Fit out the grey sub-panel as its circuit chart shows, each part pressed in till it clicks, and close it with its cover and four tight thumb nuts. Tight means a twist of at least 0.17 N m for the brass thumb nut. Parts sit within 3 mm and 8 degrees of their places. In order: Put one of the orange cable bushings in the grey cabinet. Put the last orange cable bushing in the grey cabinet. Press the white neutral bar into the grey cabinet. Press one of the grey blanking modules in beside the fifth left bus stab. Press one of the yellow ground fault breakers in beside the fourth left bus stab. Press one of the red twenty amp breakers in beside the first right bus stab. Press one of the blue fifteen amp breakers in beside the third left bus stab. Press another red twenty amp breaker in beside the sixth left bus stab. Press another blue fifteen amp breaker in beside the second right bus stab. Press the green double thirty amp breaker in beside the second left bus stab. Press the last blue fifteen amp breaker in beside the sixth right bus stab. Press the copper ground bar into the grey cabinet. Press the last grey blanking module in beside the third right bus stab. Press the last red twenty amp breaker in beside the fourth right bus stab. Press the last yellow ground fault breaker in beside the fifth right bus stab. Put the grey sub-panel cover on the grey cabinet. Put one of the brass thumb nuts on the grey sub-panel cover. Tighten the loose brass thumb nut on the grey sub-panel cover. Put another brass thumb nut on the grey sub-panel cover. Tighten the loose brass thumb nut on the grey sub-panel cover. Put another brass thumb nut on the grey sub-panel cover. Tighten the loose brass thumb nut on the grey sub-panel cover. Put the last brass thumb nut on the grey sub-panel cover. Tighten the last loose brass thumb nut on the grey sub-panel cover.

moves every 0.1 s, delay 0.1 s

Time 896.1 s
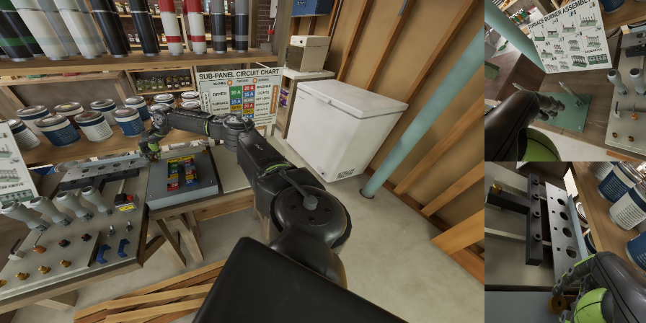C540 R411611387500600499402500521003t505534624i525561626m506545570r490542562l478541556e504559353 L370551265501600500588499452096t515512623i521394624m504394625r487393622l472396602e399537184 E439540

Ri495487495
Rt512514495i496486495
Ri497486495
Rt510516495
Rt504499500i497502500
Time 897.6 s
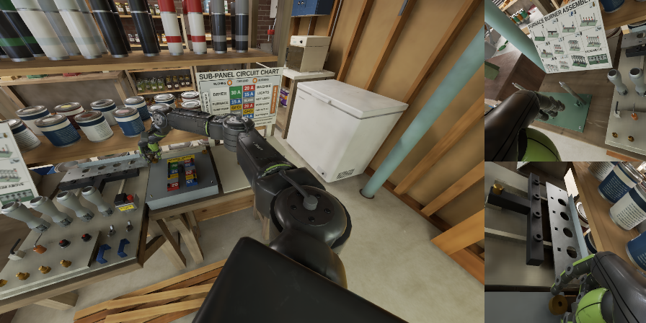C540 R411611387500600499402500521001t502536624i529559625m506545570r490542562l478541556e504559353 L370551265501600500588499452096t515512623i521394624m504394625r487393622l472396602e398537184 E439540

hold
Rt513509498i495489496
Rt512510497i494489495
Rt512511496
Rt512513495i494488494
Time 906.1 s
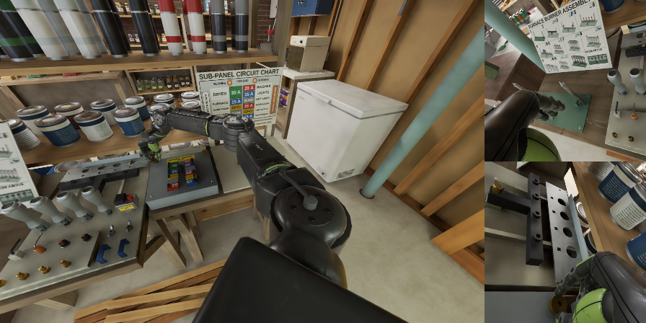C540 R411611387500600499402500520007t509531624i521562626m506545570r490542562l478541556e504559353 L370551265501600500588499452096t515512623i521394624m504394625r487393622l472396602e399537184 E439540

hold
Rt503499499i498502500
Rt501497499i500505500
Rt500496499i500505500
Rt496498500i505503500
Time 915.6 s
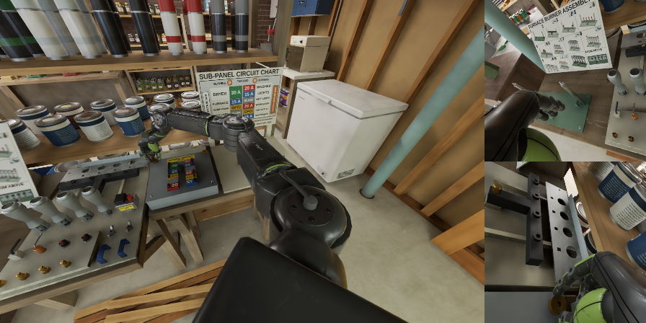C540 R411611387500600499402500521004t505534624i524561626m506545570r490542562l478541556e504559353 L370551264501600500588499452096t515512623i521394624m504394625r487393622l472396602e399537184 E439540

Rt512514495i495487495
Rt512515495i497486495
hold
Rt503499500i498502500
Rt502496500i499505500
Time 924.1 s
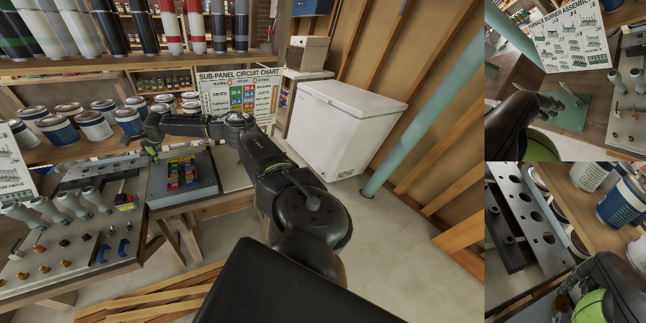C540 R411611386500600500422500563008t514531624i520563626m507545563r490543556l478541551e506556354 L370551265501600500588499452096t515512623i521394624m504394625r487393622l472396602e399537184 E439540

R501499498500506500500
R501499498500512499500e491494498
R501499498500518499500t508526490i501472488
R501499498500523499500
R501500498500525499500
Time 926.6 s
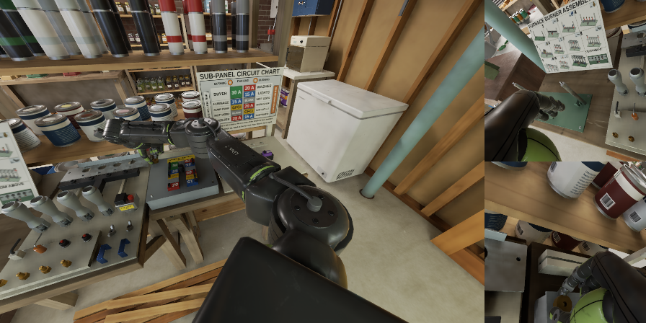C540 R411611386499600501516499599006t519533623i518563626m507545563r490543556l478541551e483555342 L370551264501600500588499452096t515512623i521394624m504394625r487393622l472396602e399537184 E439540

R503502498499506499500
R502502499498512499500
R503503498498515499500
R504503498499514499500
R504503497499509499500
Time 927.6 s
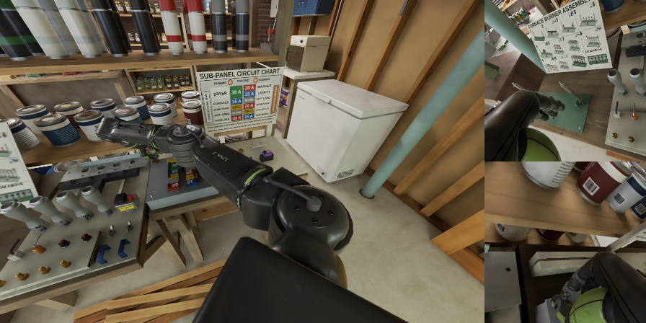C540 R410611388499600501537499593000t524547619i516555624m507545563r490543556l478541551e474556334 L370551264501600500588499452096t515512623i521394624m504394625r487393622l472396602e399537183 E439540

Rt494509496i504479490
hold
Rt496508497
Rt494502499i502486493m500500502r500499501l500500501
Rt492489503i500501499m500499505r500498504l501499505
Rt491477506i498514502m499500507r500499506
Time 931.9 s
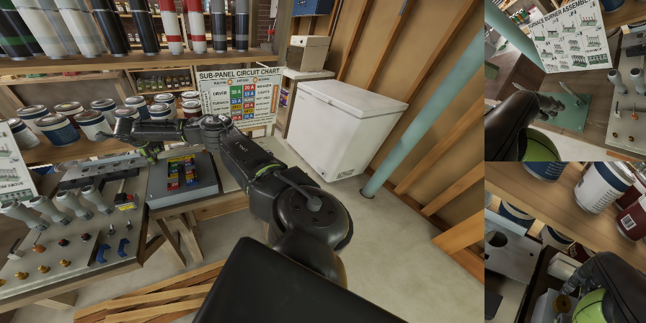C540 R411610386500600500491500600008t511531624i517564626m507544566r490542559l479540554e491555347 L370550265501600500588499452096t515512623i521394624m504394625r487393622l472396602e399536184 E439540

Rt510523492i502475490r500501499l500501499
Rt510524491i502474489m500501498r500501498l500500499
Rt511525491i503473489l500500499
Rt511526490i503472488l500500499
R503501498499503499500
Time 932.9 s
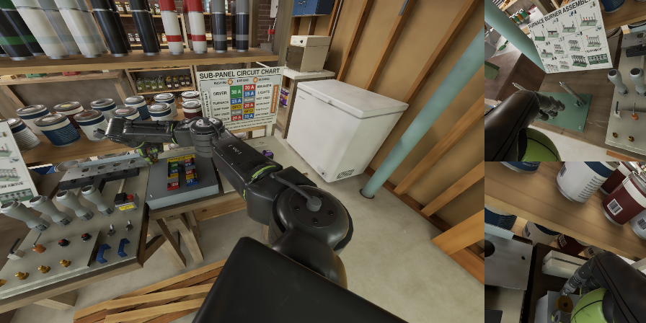C540 R410610386499600500512500599007t515532624i515563626m507545563r490543556l478541551e484556343 L370550264501600500588499452096t515512623i521394624m504394625r487393622l472396602e399536184 E439540

hold
R505502497500503499500i505473489
hold
Rt506524491i505474490
R505502498499502499500
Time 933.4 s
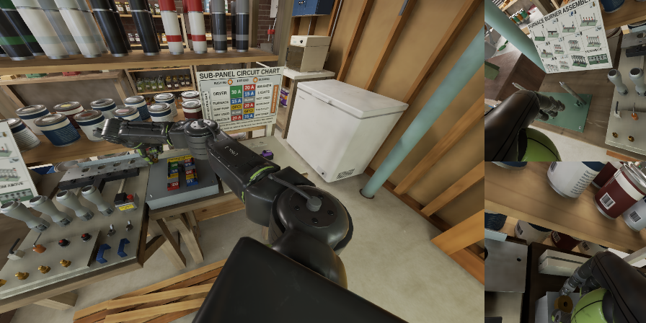C540 R410610386499600501517499599007t515532624i516563626m507545563r490543556l478541551e482556342 L370550264501600500588499452096t515512623i521394624m504394625r487393622l472396602e399536184 E439540

R504502498499504499500
R504502499499506499500
R503502499499508499500
R503502499499510499500
R504503498499510499500t502521492i503476490
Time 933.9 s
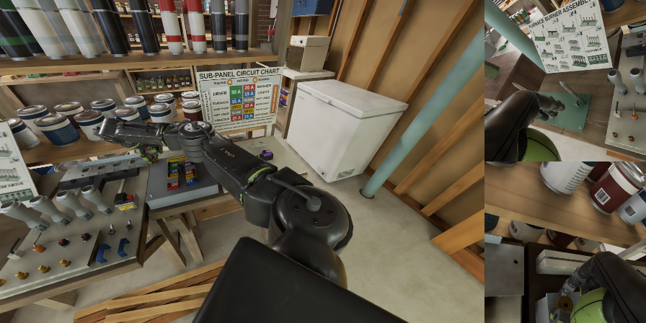C540 R410610387500600501525499597003t520535624i516562626m507545563r490543556l478541551e479556339 L370550264501600500588499452096t515512623i521394624m504394625r487393622l472396602e399536184 E439540

R505503497499508500500t498518493i503477491
R505502496499505499500t497516494i504478492
R505502494t494512495i504480492
Rt493511495
Rt493508496i499484493
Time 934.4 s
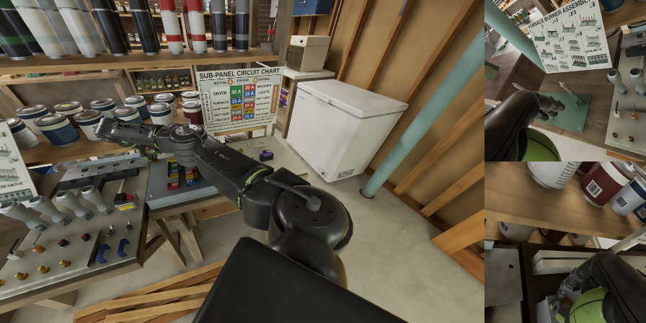C540 R410610387500600501534499594000t524542621i520557625m507545563r490543556l478541551e475556335 L370550264501600500588499452096t515512623i521394624m504394625r487393622l472396602e399536184 E439540

R502498498500500500500t493506497i498486494
Rt493506498
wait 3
Rt495505498i502489496m500500501r500499501l501500501
Rt494496501i500499499m500499505r500498503l501500503
Rt494487503i499509501m500499509r500499505l500499505
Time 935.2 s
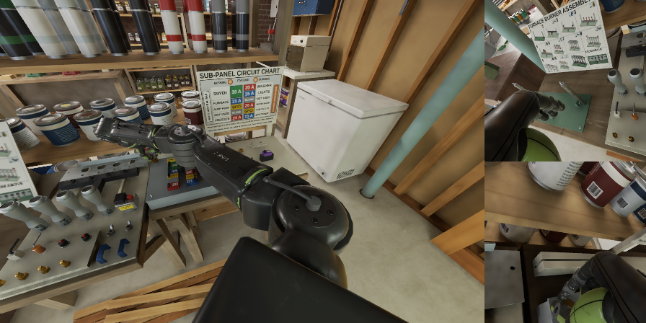C540 R409610387499600502534499594000t522541622i516557624m507545563r490543556l478541551e474556334 L370550264501600500588499452096t515512623i521394624m504394625r487393622l472396602e399536183 E439540

Rt494484503i499511501m500499506r500498508l500498504
Rt493485502i499510501l500499503
Rt497492500i499507500m499500502r500499504l500500503
Rt499498500i499502500r500500502l501500502
Ri500499500m500500502
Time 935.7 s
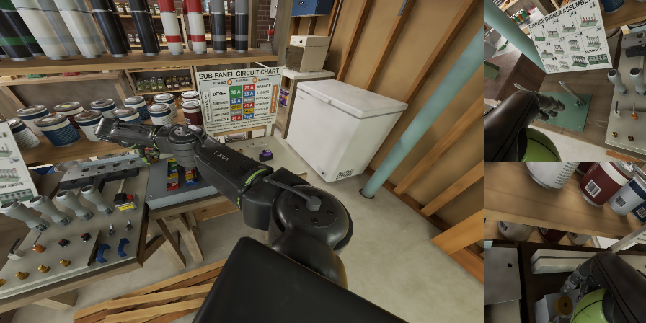C540 R409610387500600501534499594019t514523625i515571625m506543571r490540565l478540558e474556335 L370550265501600500588499452096t515512623i521394624m504394625r487393622l472396602e399536184 E439540

R502499499499493500500t500502500m500500502l501500501
R504500498499481500500i500498500m500500502
R505500498500467501500l500499501
R503499499500455501500
R502499500500455501500e543499523
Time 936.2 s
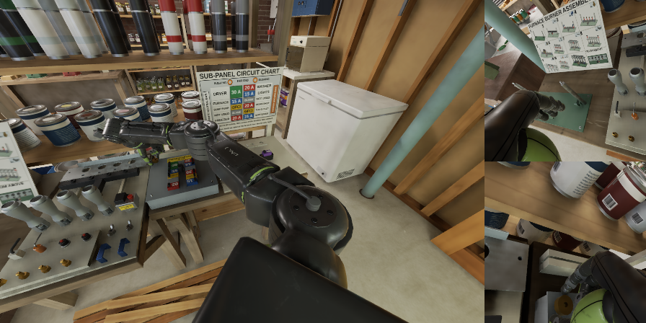C540 R410611387500600500507500600016t515525625i515569626m506543574r490540566l479540559e485557344 L370550265501600500588499452096t515512623i521394624m504394625r487393622l472396602e399536184 E439540

R501498500500462502500
R500498500501475501500
hold
R500498498500498501500
Rt501500500
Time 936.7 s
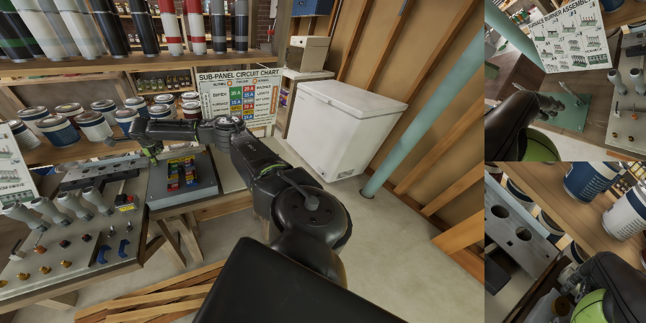C540 R410612386501600500452500588016t515525625i515569626m506543574r490540566l479539559e498558351 L370552265501600500588499452096t515512623i521394624m504394625r487393622l472396602e398537184 E439540

hold
R502499499
R503499497t500502500i500498500
Rt500505500i500494500
Rt500505500
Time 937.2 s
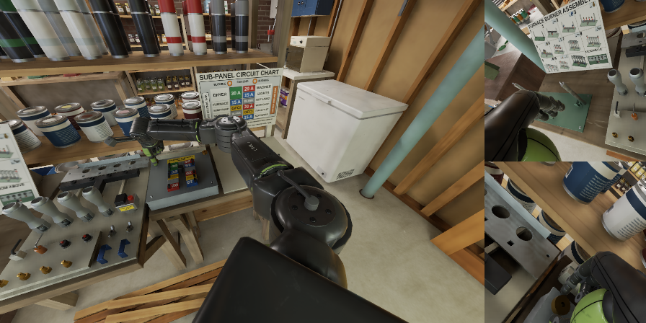C540 R411612386500600500452500588016t515525625i515569626m506543574r490540566l479539559e500558352 L370552265501600500588499452096t515512623i521394624m504394625r487393622l472396602e398537184 E439540

Rt499505500i500494500
Rt499501499i500497499
Rt501513496i502485495m500500499r500500498l500500499
Rt503525491i505474490m500500497r500500497l501500497
Rt503532487i506467485
Rt503531487m500500497r500500497l501501497
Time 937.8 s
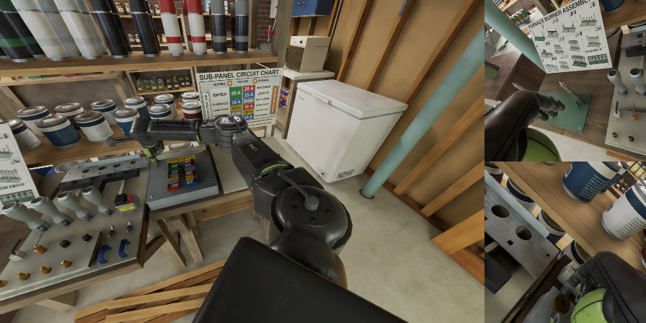C540 R411612386500600500453500588010t516530624i517565626m506543572r490540564l479539557e500558352 L370552265501600500588499452096t515512623i521394624m504394625r487393622l472396602e398537184 E439540

Ri504466484m500500497r500500497
Rm500500497r500500497l500500498
R500498498499503500500m500500497r500500497l500500498
R500498498499510499500
R500499498499517499500m500500497r500501497l500501498
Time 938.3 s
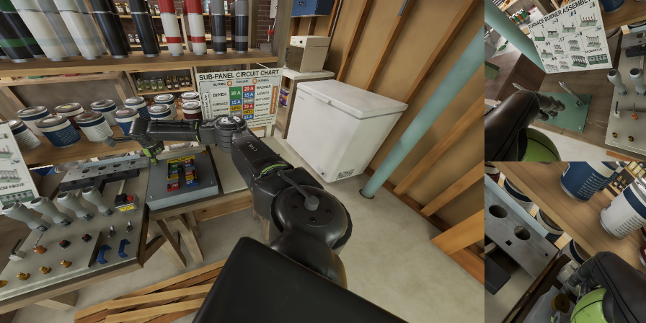C540 R411612386500600500456500590009t516531624i516565626m506544567r491540560l479540554e499558352 L370552265501600500588499452096t515512623i521394624m504394625r487393622l472396602e398537184 E439540

R501499497499523499500
R501499498499523499500t506530487m500500497l500501498
R501500498499519499500t507530487i504469485m500501498r499501499
R502500498500512499500
R503500498500505499500
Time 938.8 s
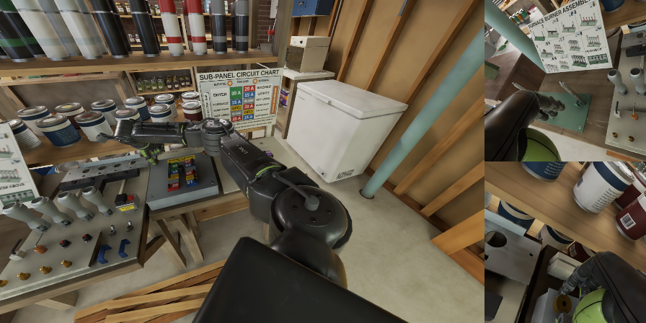C540 R410612386499600500491500600007t509532623i517563625m506544564r490541557l478541551e491558347 L370552265501600500588499452096t515512623i521394624m504394625r487393622l472396602e399537184 E439540

Ri504470486m500501499r500501499l500501500
hold
Rt512530487i504470487r500501499
R502500498499503499500
R502499498499506499500
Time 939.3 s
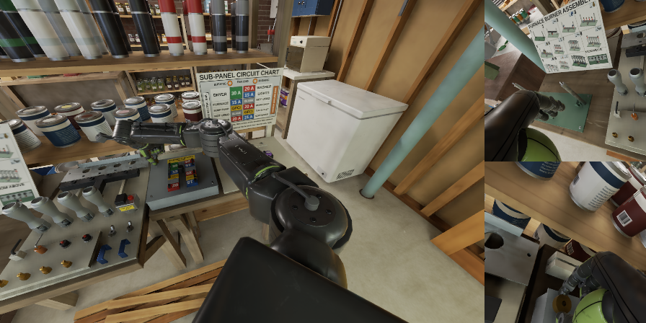C540 R411612386500600501493499600007t509532623i518563625m506545563r490543556l478542551e490558347 L370552264501600500588499452096t515512623i521394624m504394625r487393622l472396602e399537184 E439540

R502499499499508499500
R502500499499511499500t512529488i503471487
R503500498499512500500t514528489i503472488
R503500498499510499500t515527489i503474488
R503500498499506499500t515526490i502474489
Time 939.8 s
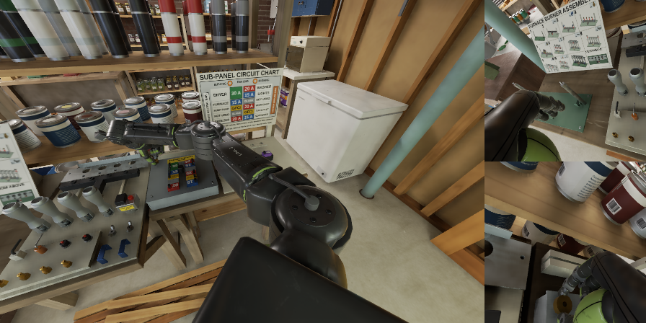C540 R410612386499600500510500599007t507532623i518562625m506545563r490543556l478542551e485558344 L370552264501600500588499452096t515512623i521394624m504394625r487393622l472396602e399537184 E439540

Rt516526490i503475490
Ri503476490
R502500498500501499500i500475489
R501500498
Rt513528489i499472487
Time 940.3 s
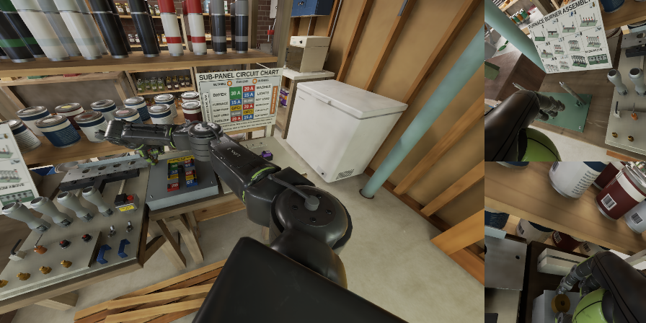C540 R411612386500600501514499599007t510532623i522562625m506545563r490543556l478542551e483558343 L370551265501600500588499452096t515512623i521394624m504394625r487393622l472396602e398537184 E439540

R500500498499500500500t506514496i497485494
Rt500499500i501500500
Rt501498500i502502500
Rt502496500i502504500
Ri501504500
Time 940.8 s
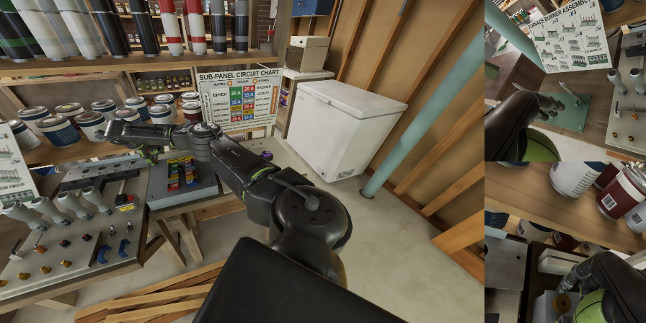C540 R410612386500600500514500599011t509529623i522565625m506545563r490543556l478542551e483558342 L370552265501600500588499452096t515512623i521394624m504394625r487393622l472396602e398537184 E439540

Rt501497500
R501500500500495500500i501502501
R501499500500486500500i501502501
R502499501500476501500e524498515
R502499501500468501500
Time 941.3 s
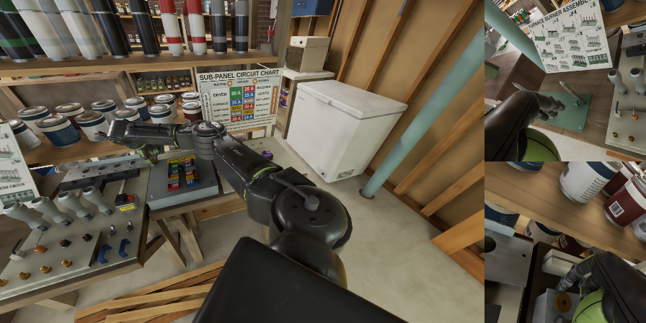C540 R410613386500600500494500600015t510526623i523568626m506545563r490543556l478542551e489559346 L370552265501600500588499452096t515512623i521394624m504394625r487393622l472396602e399537184 E439540

R501498501500463501500t501498500i498500500m500499502r500499502l500499501
R501498499500463501500t503498501i496500500m500499505r500497503l500500503
R501497499501467502500i496500500m500500506r500497503l500500503
R501497499501474502500i496500500m500499505r500499503l500500503e517500507
R501498499500483501500t501500500m500499504r500500502
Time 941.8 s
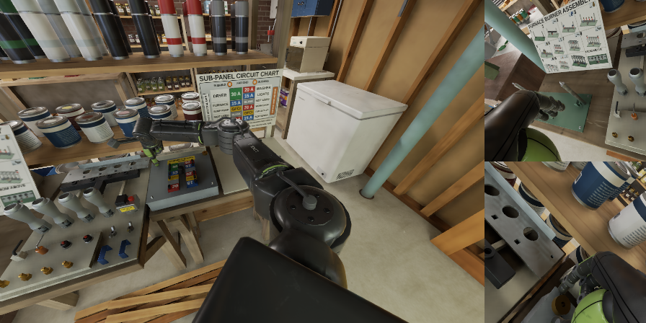C540 R410613386500600500440500580017t513524624i519568626m506545568r490540559l478542554e501560352 L370552264501600500588499452096t515512623i521394624m504394625r487393622l472396602e398538183 E439540

Ri499500499r500500502
Rr500500502l500500501
R500498499500500500500t501500500i499500499m500500502r500500502l500500501
Ri498500500m500500502r500500502l500500502
R501498499t501500500m500500502r500500502l501498503
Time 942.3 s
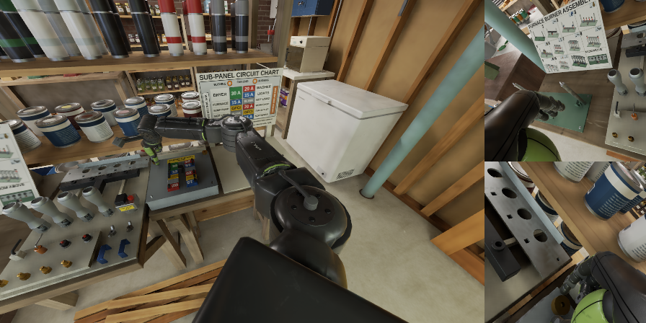C540 R410612386500600500432500574016t514524624i516568625m506543572r490540563l478541556e503558353 L370552265501600500588499452096t515512623i521394624m504394625r487393622l472396602e399537184 E439540

Ri499500500m500500502r500500503
R502499498t501501500l501498502
Rt501508500i500492500
Rt501508498i501492498m500500499r500501500l501500500
Rt500504500i500496500m500501500r500501500
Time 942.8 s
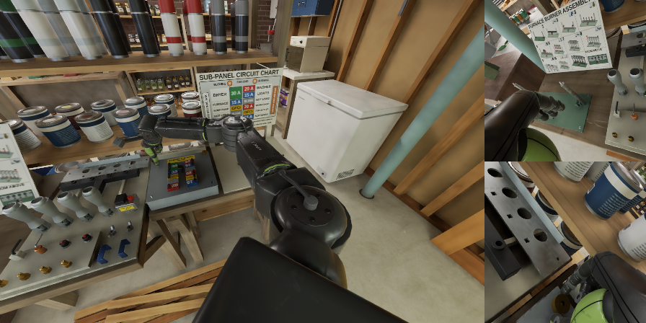C540 R411612386500600500432500574011t515528624i515565626m506543574r490540566l479539559e504559353 L370552265501600500588499452096t515512623i521394624m504394625r487393622l472396602e398537184 E439540

Rt501507498i501492498
Rt502519495i503481494m500500498r500500497l500500498
Rt503530488i505470487m500500497
Rt503530488m500500497r500500497l500500497
Rt504530487i505470486m500500497r500500497
R501498499500504500500m500500497l501501498
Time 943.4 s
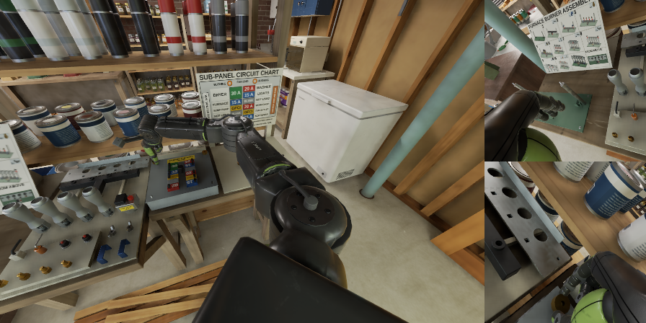C540 R411612386500600500432500574008t514531624i517563625m506544571r490540563l479539557e504559353 L370552265501600500588499452096t515512623i521394624m504394625r487393622l472396602e398537184 E439540

R501498499500510500500m500500497r500500497l501501498
R501498499500517499500t506530488m500500497l500501498
R501499499500524499500m500500497r500501497l500500498
R502499499500524499500
R503499499500519499500m500500497r500501498l500501498
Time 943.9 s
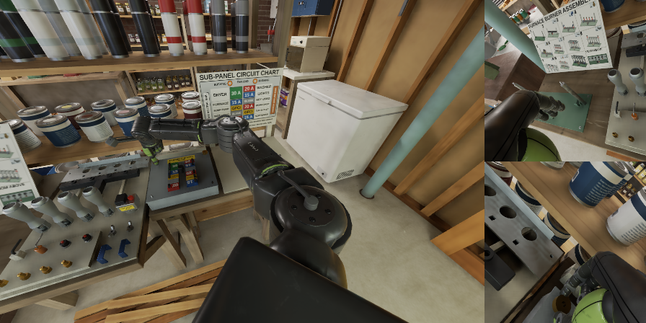C540 R411612386500600500452500588008t512530624i515563625m507544566r490540559l479540554e500558352 L370552265501600500588499452096t515512623i521394624m504394625r487393622l472396602e399537184 E439540

R504499499500513499500
hold
Rm500501499r499501499l500501499
hold
hold
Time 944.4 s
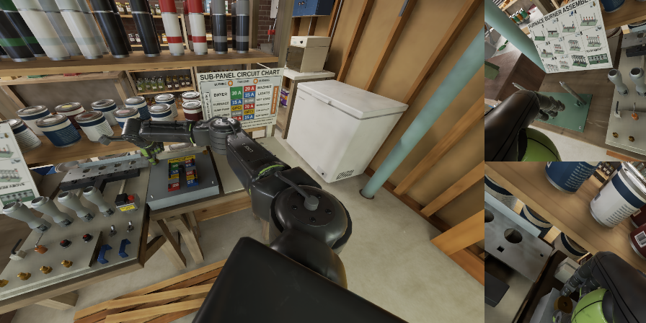C540 R411612385500600500469500595007t514532624i515563625m507544563r490542557l478542551e496558350 L370552264501600500588499452096t515512623i521394624m504394625r487393622l472396602e399537183 E439540

R504499500500503500500
R503499500500507499500
R503499500500509499500
R504500500500510499500
R504500499500507499500e491496496
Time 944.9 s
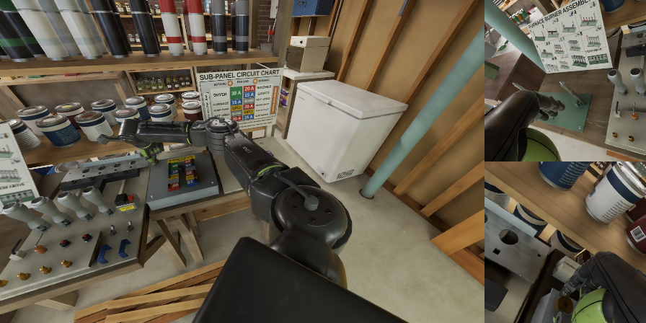C540 R410612386499600500477500597007t513532624i515563625m507545563r490542556l478542551e494558349 L370552264501600500588499452096t515512623i521394624m504394625r487393622l472396602e399537184 E439540

Rt508529487r500501499e494496498
hold
hold
R504499500499502500500
R503500500499504500500
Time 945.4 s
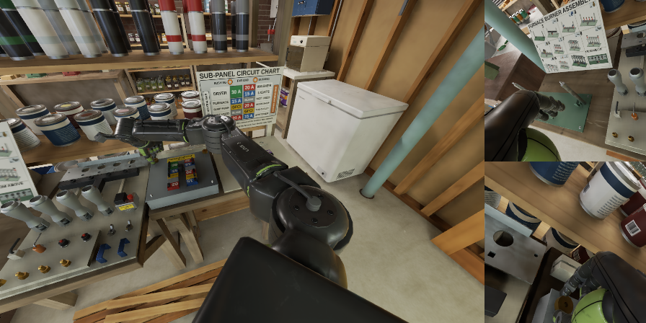C540 R410611386500600501482499598007t513532623i515563625m507545563r490543556l478542551e492556348 L370550264501600500588499452096t515512623i521394624m504394625r487393622l472396602e399536184 E439540

R502500499500506499500
R503500499500507499500
R503500499500506499500t509529488i505471488
R503500499499504499500
hold
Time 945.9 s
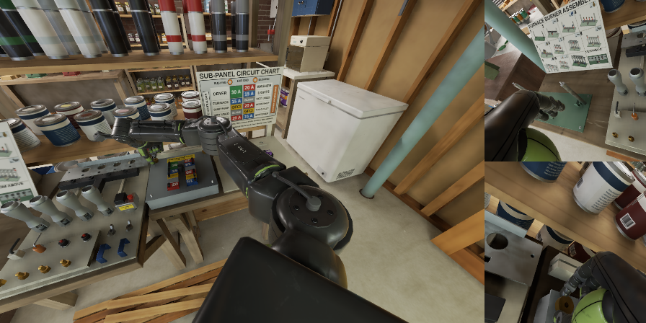C540 R410611386500600500491500600007t512532623i516562625m507545563r490543556l478542551e489556346 L370550264501600500588499452096t515512623i521394624m504394625r487393622l472396602e399536184 E439540

hold
R502500499
Rt508522492i502478491
R502500499500500500500t503508498i500492498
Rt500499500i499501500
Rt499497500i499504500
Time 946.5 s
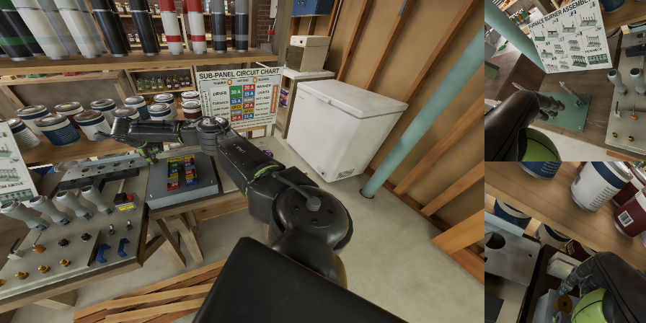C540 R410611386500600500493500600007t514531624i520562625m507545563r490543556l478542551e489556346 L370550265501600500588499452096t515512623i521394624m504394625r487393622l472396602e399536184 E439540

Rt500496500i500505500
Rt501495500i498506500m500499505r500498504l501498503
Rt502496500i498506500m500499506r500499503l500499503
Ri496504500m500500506r500498507l501498505
R500498499500498500500i498500500m499500506r500499504l500499503
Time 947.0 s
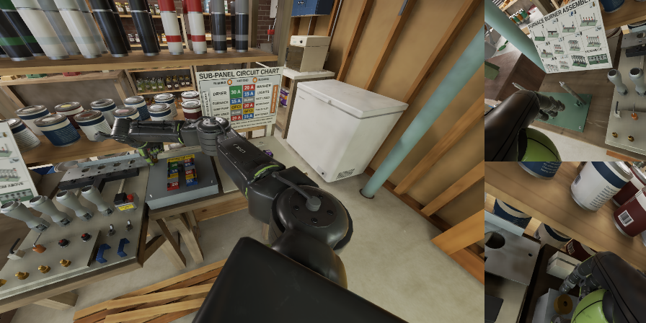C540 R410611386500600500493500600017t514525624i517569625m507544567r490541558l478541553e489556346 L370550265501600500588499452096t515512623i521394624m504394625r487393622l472396602e399536184 E439540

R501498499500489500500t501500501m499500505
R501498499500477501500i500498500m500499503r500500502l500500502
R501498500500465501500m500500502r500500502
R501497500501457501500r500500502e530501513
R501497500501461502500r500500502l500500502
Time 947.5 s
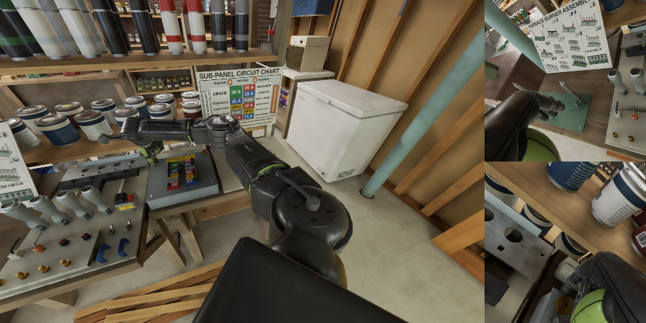C540 R410611386501600499461501592017t515524625i515569626m506543573r490540564l478540557e496557350 L370550265501600500588499452096t515512623i521394624m504394625r487393622l472396602e399536184 E439540

R501497500500470502500r500500502
R500498499500483501500
Rl501499501
hold
hold
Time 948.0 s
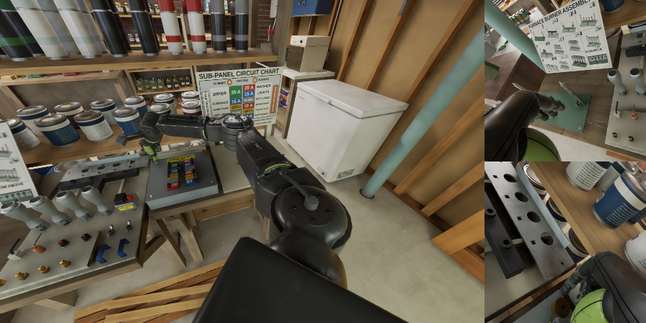C540 R410611386500600500425500566017t515524625i515569626m506544574r490540566l479539560e504558353 L370551265501600500588499452096t515512623i521394624m504394625r487393622l472396602e399537184 E439540

hold
hold
R501500499
R501500498
hold
hold
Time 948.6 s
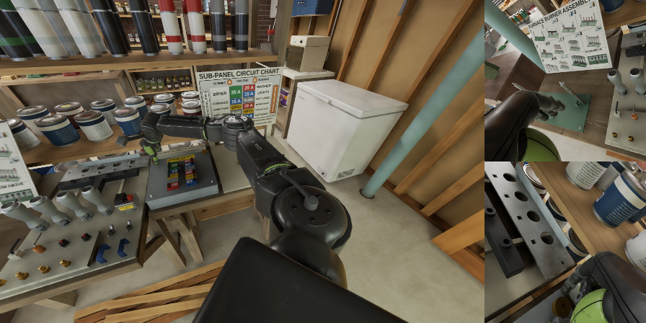C540 R410611386500600500425500566017t515524625i515569626m506544574r490540566l479539560e504558353 L370551265501600500588499452096t515512623i521394624m504394625r487393622l472396602e399537184 E439540

hold
R503498499
R505498498t500506500i500494500
Ri500490500
Rt500506500i500494500
Rt500505499i500500499
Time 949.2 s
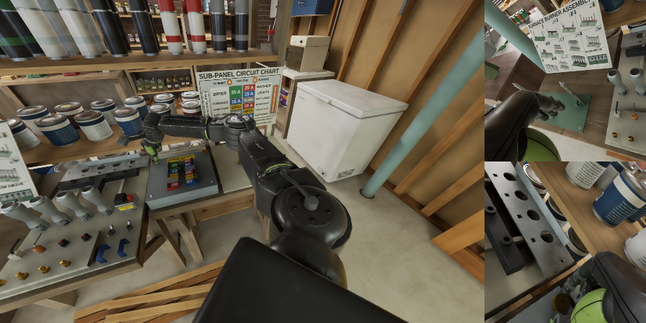C540 R411611386500600500425500566011t515529625i515565626m506544574r490540566l479539560e505558354 L370551265501600500588499452096t515512623i521394624m504394625r487393622l472396602e399537184 E439540

Rt500507498i501490497l500500499
R501499499t501518494i503479493m500500497r500500497l500500498
Rt503528489i506468487l501500497
Rt503531487i506466485m500500497r500500497
Rt503531486m500500497r500500497l501501497
Rm500500497r500500497
R501499498500501500500t502530487i505468485m500500497r500500497l500500498
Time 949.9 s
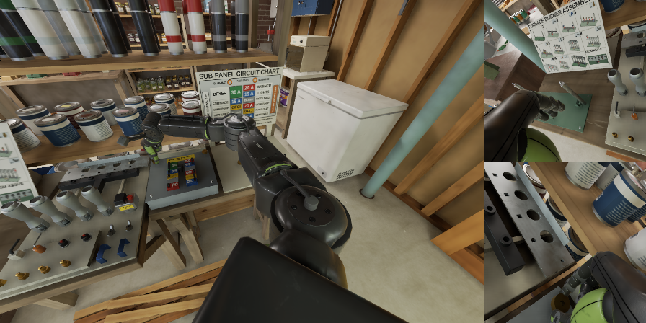C540 R411611386500600500425500566008t516531624i516564626m506544570r490540562l479539556e505558354 L370551265501600500588499452096t515512623i521394624m504394625r487393622l472396602e399537184 E439540

R501499498500506500500t502529488i505468486m500500497r500500497l500500498
R501499498500513499500
R501499498500520499500t503527489i505470487m500500497r500501497l500501498
R501499498500524499500t504526490i505471488m500500497l500501498e485496494
R502500499500521499500t506525491i505472489
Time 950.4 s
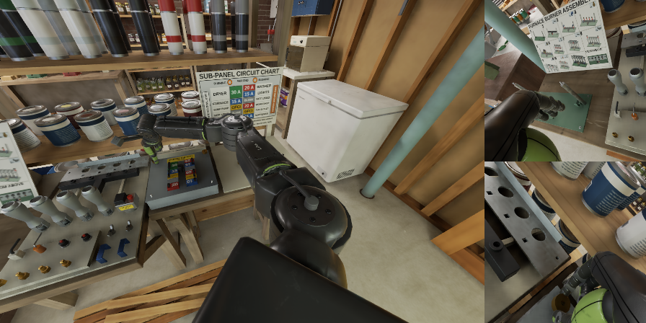C540 R411611386500600500438500579007t513532624i515564626m506544566r490540558l479540553e503558353 L370551265501600500588499452096t515512623i521394624m504394625r487393622l472396602e399537184 E439540

R503500499500517499500t508524491i504473489m500501498r499501499l500501499
R503500499500510499500i504474490
Rt510523492i501475490r500502499l500501499
Rt508523491i493476489
Rt508523492i493475489
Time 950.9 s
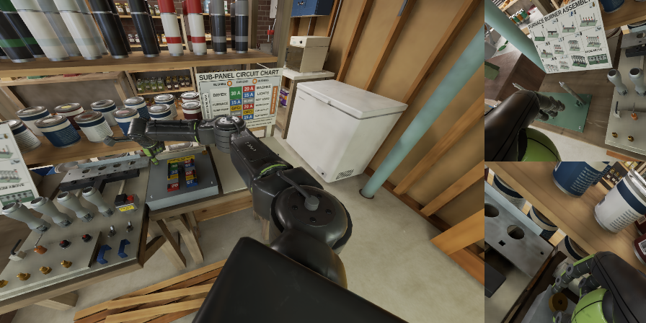C540 R411612386500600501460499592007t513532624i527561626m506545563r490542556l478541551e498558351 L370552264501600500588499452096t515512623i521394624m504394625r487393622l472396602e398537184 E439540

Rt511523492i499475490
R502500499499503500500t513523491i500476490
R503500499499508500500t515523491i503477491
R503500498499511499500t515523492i504479492
R503500498500514499500
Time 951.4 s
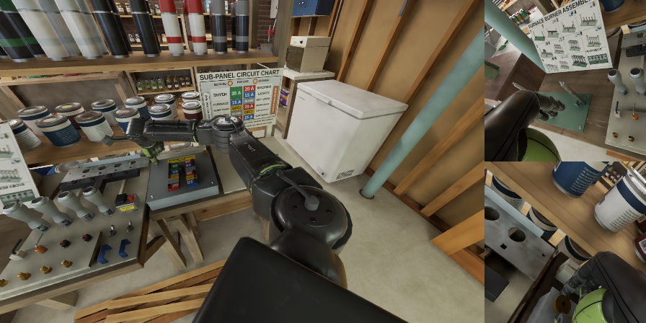C540 R411612386499600500464500593009t510530624i515563626m506545563r490543556l478542551e498558351 L370552264501600500588499452096t515512623i521394624m504394625r487393622l472396602e399537184 E439540

R502501498500513499500t514524491i502477491
R502501498499510499500t515525491i502476491
Rt505523491i504475490
Rt493514494i505473489
Rt490506498
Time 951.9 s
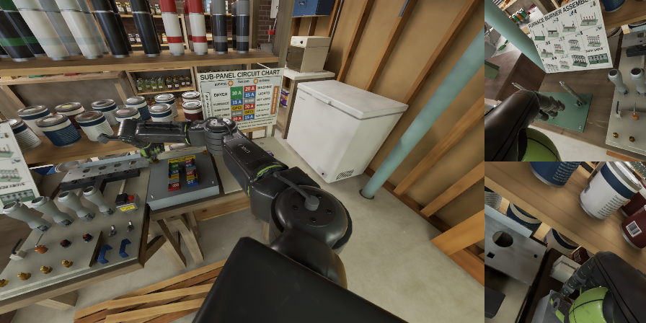C540 R411612386499600500482500598000t528549618i523557625m506545563r490543556l478542551e494558348 L370552264501600500588499452096t515512623i521394624m504394625r487393622l472396602e399537183 E439540

Rt490504499i497479491
R503498498500500500500t492502500i501480492
hold
Rt493503499
hold
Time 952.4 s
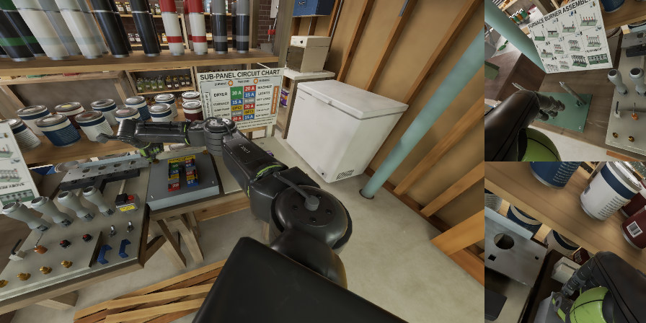C540 R410612386498600501481499598000t524549619i516557625m506545563r490543556l478542551e493558348 L370552264501600500588499452096t515512623i521394624m504394625r487393622l472396602e399537183 E439540

hold
Rt494502498i503482492
Rt493495502i502491496m500499503r500499502l501499502
Rt492483504i500504499m500499505r500499504l501498505
Rt491477506i499511501m500499510r500499506l501497506
Rt490473506i499511501r500499505l500499506
R505499497t487470506i499508501r500500502
